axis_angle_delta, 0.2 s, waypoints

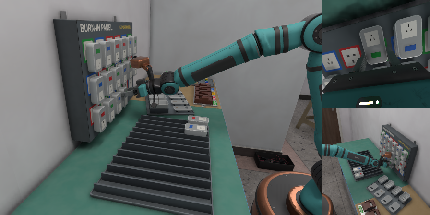R 862 -476 129, 87 -39 -29, 41 91 0, 53. Camera 927 427 437, -24 -89 -39, -97 25 4

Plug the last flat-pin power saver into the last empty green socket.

position: 0.1 0.0 -0.2; rotation: -0.74 0.52 0.43 0.4; gripper: 6.3
